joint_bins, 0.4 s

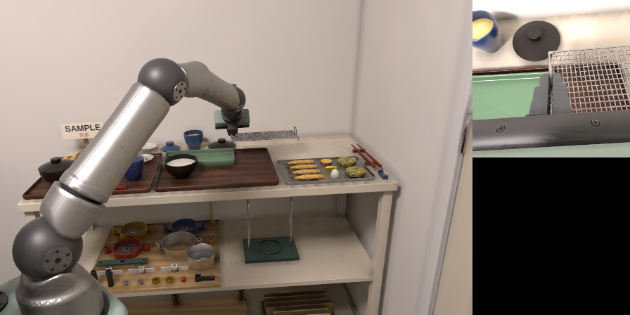R joints 6 42 27 76 24 28 -57, 754 230 927, 50 55 -67, 74 -67 0, 3. Torso joints 382. Base. Camera -138 -672 1333, 66 65 -37, 69 -72 -4

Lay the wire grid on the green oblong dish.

102 99 118 171 126 105 156 0 128 128 128 128
